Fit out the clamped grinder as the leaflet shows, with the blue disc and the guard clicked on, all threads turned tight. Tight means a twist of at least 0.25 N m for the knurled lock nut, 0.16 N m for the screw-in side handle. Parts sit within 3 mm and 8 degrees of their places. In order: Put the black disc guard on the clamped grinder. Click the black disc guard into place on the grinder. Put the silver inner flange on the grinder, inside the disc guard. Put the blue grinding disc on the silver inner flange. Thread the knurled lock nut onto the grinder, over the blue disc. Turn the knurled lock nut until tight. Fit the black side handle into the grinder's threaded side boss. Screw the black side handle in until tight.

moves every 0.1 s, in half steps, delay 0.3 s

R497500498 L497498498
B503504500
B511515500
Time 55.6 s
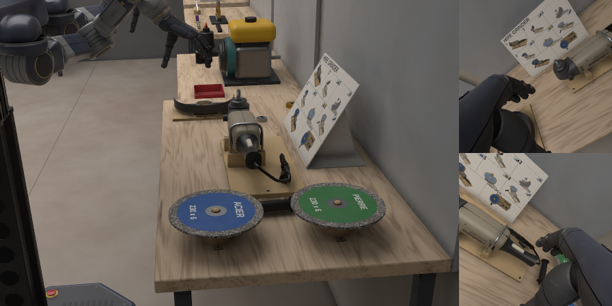C523 R469589629500600500600500508096t515488623i521606624m504606625r487607622l472604602e398580667 L436580708500600499400500491096t515512623i521394624m504394625r487393622l472396602e396572769

B520528500
B526536499
B526537499
L502502507 B521531500
R493496492 B512518500
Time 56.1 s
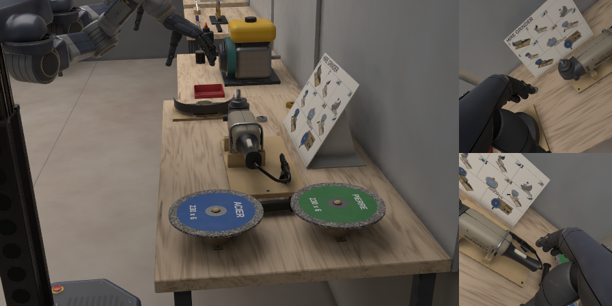C523 R473589636501600500600499508096t515488623i521606624m504606625r487607622l472604602e402580674 L440579715500600500400500491096t515512623i521394624m504394625r487393622l472396602e399573775

hold
hold
hold
hold
hold
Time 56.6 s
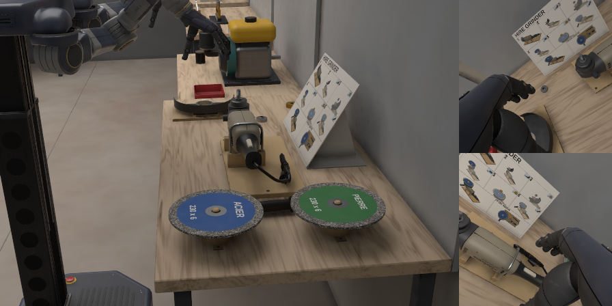C523 R480589648501600500600500508096t515488623i521606624m504606625r487607622l472604602e410580688 L447580728500600499400500491096t515512623i521394624m504394625r487393622l472396602e408571789

hold
hold
hold
hold
hold
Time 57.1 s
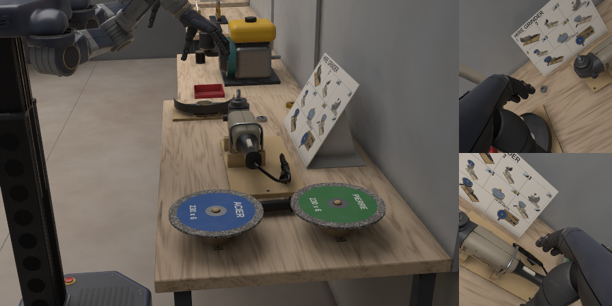C523 R481590650500600499600500508096t515488623i521606624m504606625r487607622l472604602e410580687 L448580729500600499400500491096t515512623i521394624m504394625r487393622l472396602e407573789

hold
Li501500500r500508501l500501501
Li502500500m501500500r500538496l502520507
Li502500500m502500500r502563471l505552498
Lr502553450l507562471
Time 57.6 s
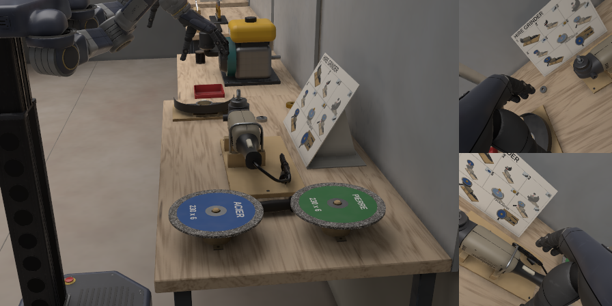C523 R481589649500600500600500508096t515488623i521606624m504606625r487607622l472604602e410580687 L447580728500600499400500491096t515512623i521394624m504394625r487395622l472396602e407573789

Lr502525452l505540452
Lr501504474l502513464
Ll500500483
Lr500500498
L502506501500504500500t500492501i500511501m500508500r500500498l500499497e488510508
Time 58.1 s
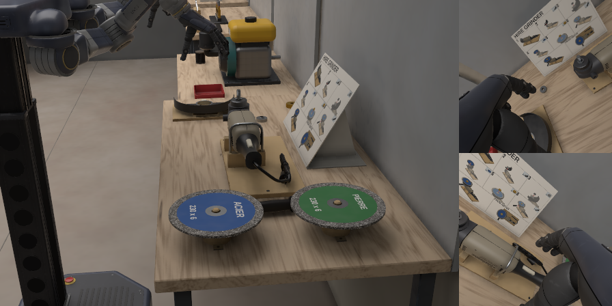C523 R481589649500600500600500508096t515488623i521606624m504606625r487607622l472604602e410580687 L447580728500600499400500491096t515512623i523394624m506394625r490460569l479462565e407572789

L505518507502512501500t500488501i500515501m500512500e473516514
L512534517503522502500t500488501i501513500m500512500e453530524
L519554528503534502500t500488500i501511500m500512500e438544527
L525570536503546505500t500487500i500512500m500512500l501500500e430560523
L532584543503556505500t500488500i500512500m500512500e443582511
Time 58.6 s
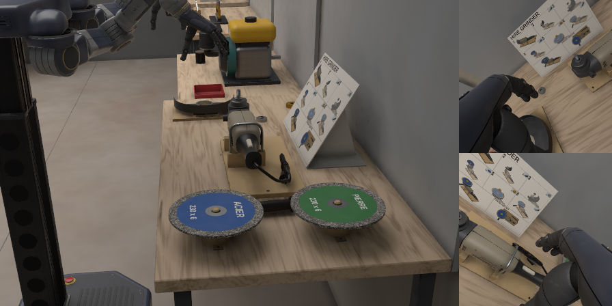C523 R481589649500600500600500508096t515488623i521606624m504606625r487607622l472604602e410580687 L449584730499600500400499501079t515501624i523409625m506405625r490460566l478461560e402576792

L537594547506562505500t500488500i500512500m500512500e463596498
L539596547506564505500t500489500i500511500m500512500e480590489
L538596548506564505500t500490500i500505500m500511500e492574484
L537596547506564505500t500496500i500504500m500505500e504556483
L537596547506564505500t500497500m500503500e512540484
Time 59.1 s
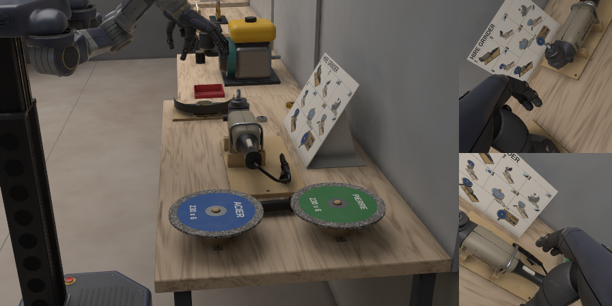C523 R481589649500600500600500508096t515488623i521606624m504606625r487607622l472604602e410580687 L459608743495600506414492550042t515483624i524427625m506424625r490460566l479461560e389597793

L535596549507564503500t500498499m500502499e525524484
L535594549507564503500t501487497i499507498m500508498r500500498l500500498e535514485
L537594547506562505500t500497500i500502500m500502500r500500499l500500499e547508483
L532590541505554504500t501490498i499504499m500504499r500500498l500500498e548506482
L523582532506544502500t499505501i500496501m501496501r500500501l500500501e539506483
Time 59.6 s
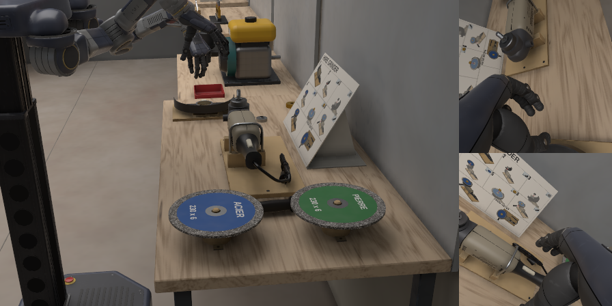C523 R481589649500600500600500508096t515488623i521606624m504606625r487607622l472604602e410580687 L468632756495599514452486587030t515476624i524431625m506431625r490460566l479461560e392606790

L514566521504530501500e527506486
L507544511503514500500m500496501
L500522503t500503501
L498506499501502498500
hold
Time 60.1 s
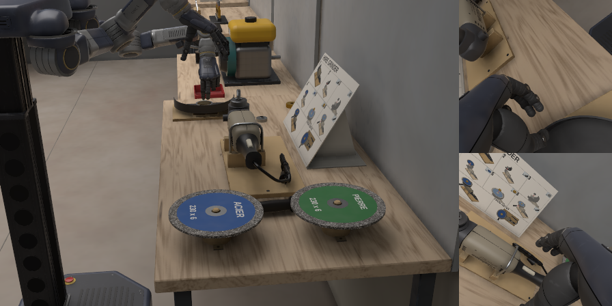C523 R481589649500600500600500508096t515488623i521606624m504606625r487607622l472604602e410580687 L476656765498598519491481598028t515474624i523431625m507431625r490460566l478461559e403609785

hold
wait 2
L497498498
L495496496
hold
hold
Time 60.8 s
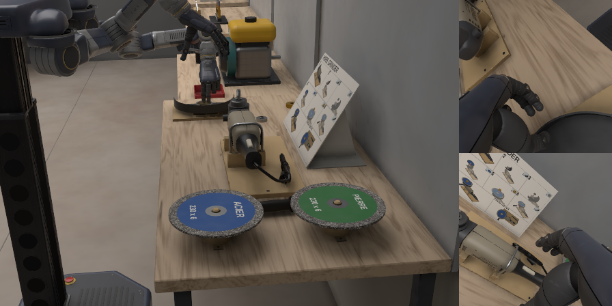C523 R481589649500600500600500508096t515488623i521606624m504606625r487607622l472604602e410580687 L476657765499598519492481598030t515476624i523431625m506431625r490460566l478461560e403609785

hold
L498512499
L497530500500498500500
L496544502
L496552502t500495500i500504500m500504500
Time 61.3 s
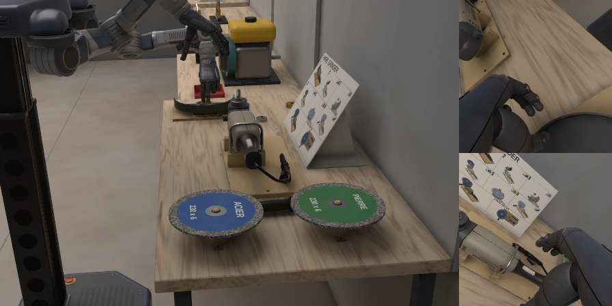C523 R481589649500600500600500508096t515488623i521606624m504606625r487607622l472604602e410580687 L475657765499598519492481598030t515476624i523431625m506431625r490460566l478461560e402609785

L498544499t500494500i500505500m500505500
L500530497i500505500m500505500
L498514496t500495500i500505500m500505500
Lt500496500i500505500m500505500
Lt500496500i500505500m500505500
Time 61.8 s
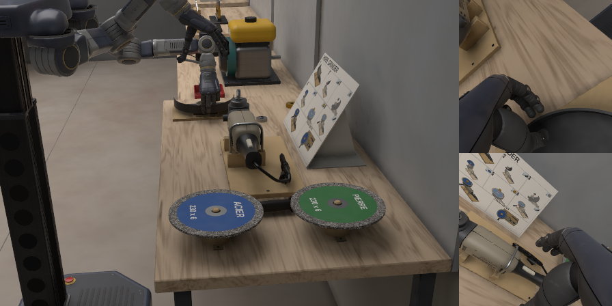C523 R481589649500600500600500508096t515488623i521606624m504606625r487607622l472604602e410580687 L475669766498598519491481598020t515471624i523436625m506435625r490460566l478461560e402615782

L498498499t500495500i500506500m500505500
Lt500495500i500506500m500505500
Lt500495500i500506500m500505500
Lt500495500i500506500m500505500
Lt500495500i500503500m500505500
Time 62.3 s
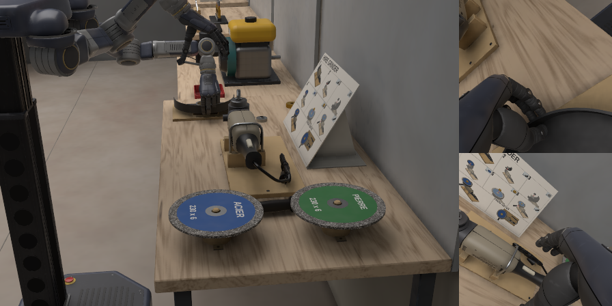C523 R481589649500600500600500508096t515488623i521606624m504606625r487607622l472604602e410580687 L475670766498598519491481598007t515465625i523443626m506442625r490460566l478461560e401616782

Lt501491497i499506498m500504498
Lt503471485i496516492m499513492r500500498l501500498
Lt507455469i494523486m498520485r500500497
Lt509451464i492525484m498522485l501500497
Li491527484r500500497
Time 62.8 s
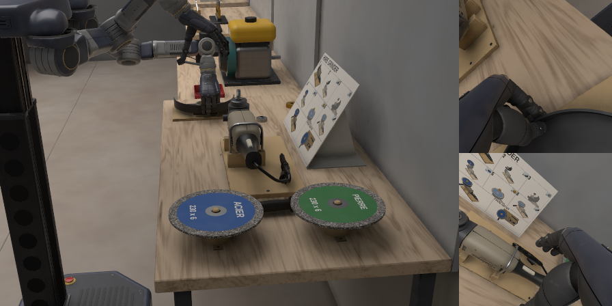C523 R481589649500600500600500508096t515488623i521606624m504606625r487607622l472604602e410580687 L475670766498598519491481598000t515460624i524449626m506449625r490460565l479461559e402616782

L497496498t508453465m498523485r500500497l501500498
L497490498r500500497l500500498
L498482496503500500500r500500497l500500498
L500470497504500501500e507480508
L498464499507500501500r500499497l500499498
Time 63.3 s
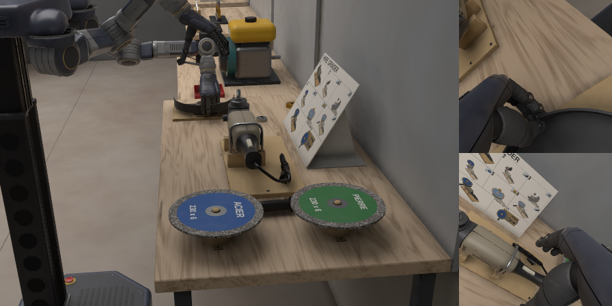C523 R481589649500600500600500508096t515488623i521606624m504606625r487607622l472604602e410580687 L475670766498598518491482598000t515458624i524449625m506449624r490460561l479461556e401616782

L497466498
L498476496504500501500
L498486496504500501500r500499499l500499498
hold
L498496499
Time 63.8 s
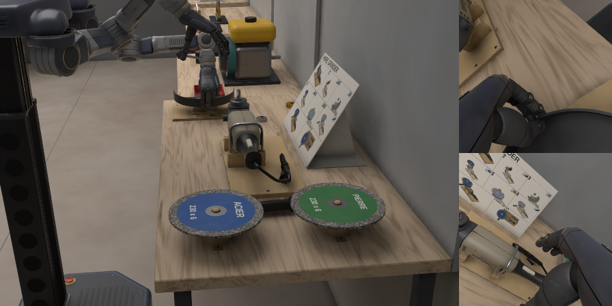C523 R481589649500600500600500508096t515488623i521606624m504606625r487607622l472604602e410580687 L475663766498598521491479597000t515458624i524449625m506449624r490459557l479460553e402612784

Lr499499499l500499500
R497500495 L498494496
R497502485500504497500 L500484490
R496506466499508492500 L503474477502500497500
R496512441497514485500 L512458450502502494500
R495520417495520478500 L519446425502504491500e521488496
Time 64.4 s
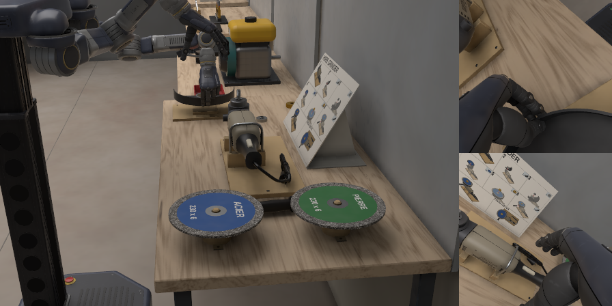C523 R481590648501600500600499508096t515488623i521606624m504606625r487607622l472604602e410581687 L475662765498598522491478597000t515458624i524449625m506449624r490458556l478458551e402611784

R494524395494526472500e513542490 L522436408502504488500e531482494
R493528384494530469500e518546487 L526432400502502488500e537480489
R494528383494530469500e523552480 L527430396502502488500e547478483
R494530383494530469500e527556476 L527432396502502488500e552474477
R494530383492532468500e527558470 L530432396502502488500e555468472
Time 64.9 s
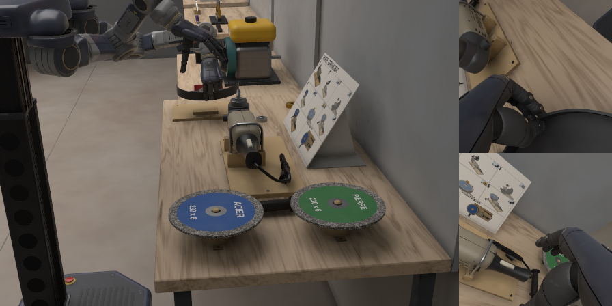C523 R481594628519598494598480490096t515488623i521606624m504606625r487607622l472604602e414590685 L480649748506597522492479597000t515458624i524449626m506449624r490458556l478458551e409608782

R494530383492532468500e525562466 L530434396500502490500e560466466
R495526394494528472500e524558463 L529438393499500492500e565464457
R496522409496524476500e519552464 L533442391e568462447
R496516435495516483500e508542473 L537450389500498500500e574458433
R497510459496510489500e504526483 L540458386499498504500e572456419
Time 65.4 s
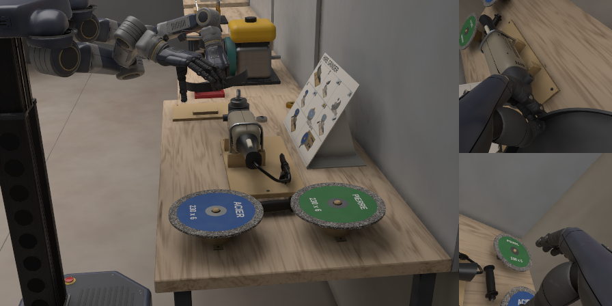C523 R481602596543588479581452466096t515488623i521606624m504606625r487607622l472604602e421606677 L489632720516597521491480598000t515458624i524449626m506449624r490458556l478458551e424600774

R498504480 L543466386501498508500e571454401
L544474387502496514500e563456386
L545482390500496516500e552456378
R497500500 L540494399502496514500
L529518426501496511500
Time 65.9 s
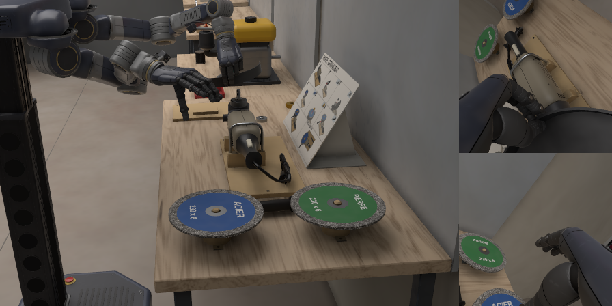C523 R481605583550582471571443459096t515488623i521606624m504606625r487607622l472604602e423612672 L501621689511597520490481598000t515458624i524449626m506449624r490458556l478458551e443588750

L517538453502498507500
L508544481
L501534496502500501500
L498518503
hold
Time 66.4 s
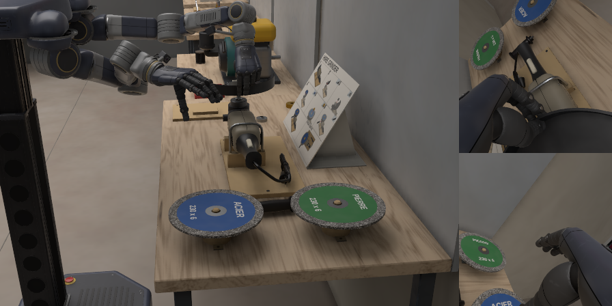C523 R481605582549582471571443459096t515488623i521606624m504606625r487607622l472604602e423612672 L509625667499598520490480597000t515458624i524449625m506449624r490458556l478458551e449585727

hold
hold
hold
hold
R496496502 L496498505
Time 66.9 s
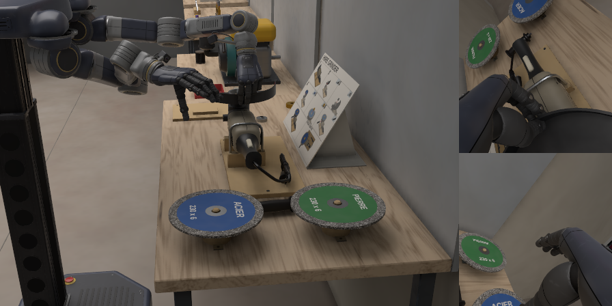C523 R481605583549582471571443459096t515488623i521606624m504606625r487607622l472604602e423612672 L509629668498598520490480597000t515458624i524449625m506449624r490458556l478458551e449587727

hold
hold
hold
L494504501
L494512501
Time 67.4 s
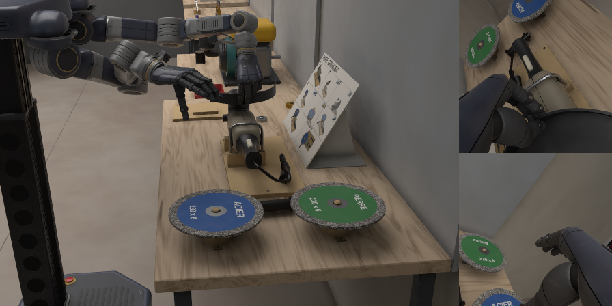C523 R481605583549582471571443459096t515488623i521606624m504606625r487607622l472604602e423612672 L509629668498598520490480597000t515458624i524449625m506449624r490458556l478458551e449587727

L496518502
L497518500503502500500
L496516499
L496516499500500500500t506461477i493521489m499517490r500499500
Lt501486494i498508497m500506497
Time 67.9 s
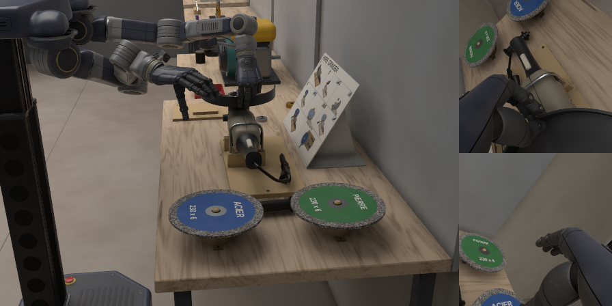C523 R481605583549582471571443459096t515488623i521606624m504606625r487607622l472604602e423612672 L509633668498598520490480597000t515458624i524449625m506449624r490458556l478458551e449589728

L496500502t500501500i500499500m500499500r500501500
Lt500502500i500498500m500498500r500501500
Lt500502500i500497500m500497500
Lt500503500i500496500m500496500
Lt500512499i499488499m500488500r500500503l501502502
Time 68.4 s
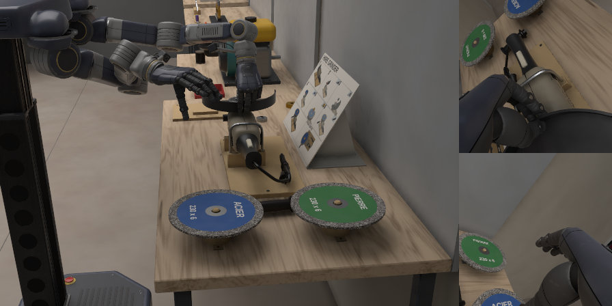C523 R481605583549582471571443459096t515488623i521606624m504606625r487607622l472604602e423612672 L509636668498598520490480598000t516461624i525447626m506447625r490458556l478458551e448591728

Lt500513500i500486500m500487501r500501504l500501503
Li499490500r500501507l501502505
Ll500501503
Lr500500504
Lm500499500r500500502l500500502
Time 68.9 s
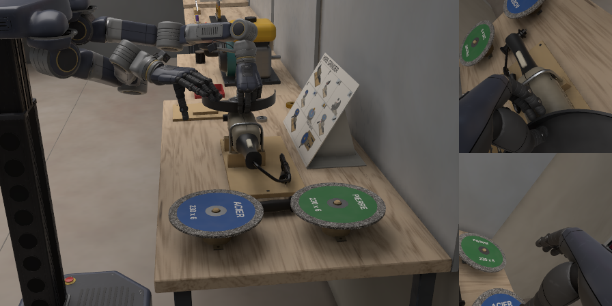C523 R481605583549582471571443459096t515488623i521606624m504606625r487607622l472604602e423612672 L509636668498598520490480597024t515473624i525434625m506434625r490459560l478459554e448591728

Lr500500502
hold
Ll501500502
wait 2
L497484500
L497466500e502476497
L495448509
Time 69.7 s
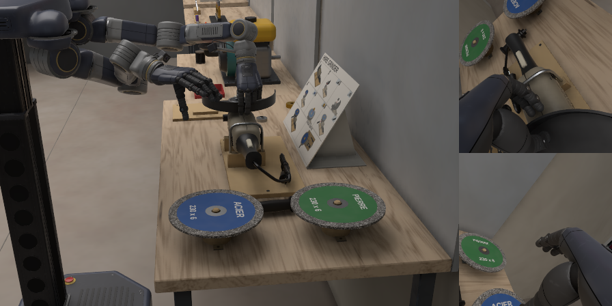C523 R481605583549582471571443459096t515488623i521606624m504606625r487607622l472604602e423612672 L509636668498598520490480597029t515475624i524432626m506431625r490460566l479461559e448591728

L496440525t500504500i500495500m500496500
L493448551494500501500t500510500i500489500m500489500
L489466578490500500500
L489486604481502498500e475524595
L487504612476502498500i500498500e465538598
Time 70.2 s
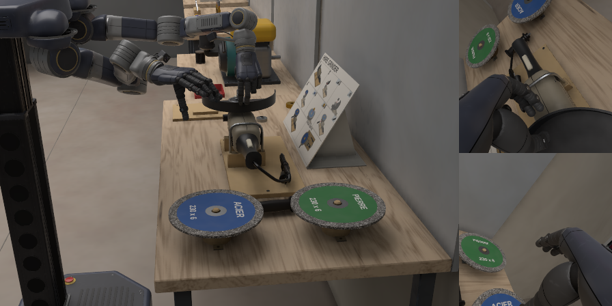C523 R480605583550582471571443459096t515488623i521606624m504606625r487607622l472604602e423612672 L508624672498598519490480598033t515477624i524429626m506429625r490460566l479461559e448585733

L488530592478502498500e465550572
L491548559486502499500e472548542
L494548526492500501500e483534517
L498536506
L498518499
